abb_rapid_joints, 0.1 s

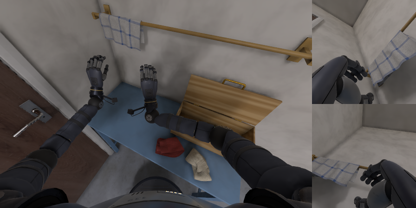R joints 44 9 -78 77 -97 -74 117, 609 59 358, 98 12 15, -15 1 99, 38, tips 15 20 124, 21 73 125, 4 73 125, -13 74 121, -28 76 109. L joints 27 34 -34 75 49 51 -11, 680 269 363, 97 -17 15, 15 -1 -99, 38, tips 15 -20 124, 21 -74 125, 4 -73 125, -13 -74 122, -27 -76 109. Torso joints 776. Base. Head 0 52. Camera 125 0 720, 61 0 -79, 0 -100 0
T_ROB_R: MoveAbsJ [43.7,8.7,-78.4,77.0,-97.0,-74.1,116.6], vmax, fine, tool0;
T_ROB_R: g_MoveTo 37.8;
T_ROB_R: Set_thumb [14.7,20.3,124.5];
T_ROB_R: Set_index [21.1,73.0,125.5];
T_ROB_R: Set_middle [3.5,73.2,125.4];
T_ROB_R: Set_ring [-12.8,74.0,121.3];
T_ROB_R: Set_little [-27.6,75.7,109.1];
T_ROB_L: MoveAbsJ [27.1,33.9,-34.1,75.4,48.6,51.2,-10.8], vmax, fine, tool0;
T_ROB_L: g_MoveTo 38.3;
T_ROB_L: Set_thumb [14.6,-20.0,124.1];
T_ROB_L: Set_index [20.6,-73.5,125.4];
T_ROB_L: Set_middle [4.0,-73.2,125.2];
T_ROB_L: Set_ring [-12.7,-73.8,121.5];
T_ROB_L: Set_little [-27.5,-75.9,109.0];
Set_torso [775.9];
Set_base [0.0,0.0,0.0];
Set_head [0.0,52.1];

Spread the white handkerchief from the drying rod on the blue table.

T_ROB_R: MoveAbsJ [46.5,4.6,-79.5,68.0,-101.1,-76.5,121.9], vmax, fine, tool0;
T_ROB_R: Set_thumb [14.9,19.8,124.4];
T_ROB_R: Set_index [21.1,73.7,125.5];
T_ROB_R: Set_little [-27.7,75.9,109.1];
T_ROB_L: MoveAbsJ [31.5,30.5,-34.8,68.0,45.8,57.0,-9.4], vmax, fine, tool0;
T_ROB_L: g_MoveTo 38.5;
T_ROB_L: Set_thumb [14.8,-19.9,124.1];
T_ROB_L: Set_middle [4.0,-73.2,125.1];
T_ROB_L: Set_little [-27.4,-76.0,109.0];
